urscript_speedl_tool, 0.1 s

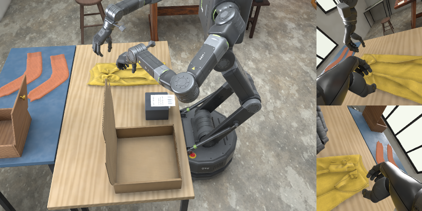R -290 973 1321, 4 99 11, -80 10 -59, 35, tips 15 22 124, 21 72 125, 4 72 125, -13 73 122, -28 74 109. L -146 974 1183, 3 99 15, 69 9 -72, 35, tips 15 -22 124, 21 -72 125, 4 -72 125, -12 -73 122, -27 -74 110. Base. Camera 1088, 0 73 69, 100 0 0

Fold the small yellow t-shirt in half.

speedl(in_tool([-0.050, 0.014, 0.004, -0.10, 0.28, 0.31]), a=5) # right
rq_move(163) # right
set_thumb([0.000, 0.000, 0.000]) # right
set_index([0.000, 0.000, 0.000]) # right
set_middle([0.000, 0.000, 0.000]) # right
set_ring([0.000, 0.000, 0.000]) # right
set_little([0.000, 0.000, 0.000]) # right
speedl(in_tool([-0.124, -0.092, 0.007, -0.11, -0.02, -0.19]), a=5) # left
rq_move(162) # left
set_thumb([0.000, 0.000, 0.000]) # left
set_index([0.000, 0.000, 0.000]) # left
set_middle([0.000, 0.000, 0.000]) # left
set_ring([0.000, 0.000, 0.000]) # left
set_little([0.000, 0.000, 0.000]) # left
set_base([0.000, 0.000, 0.00])
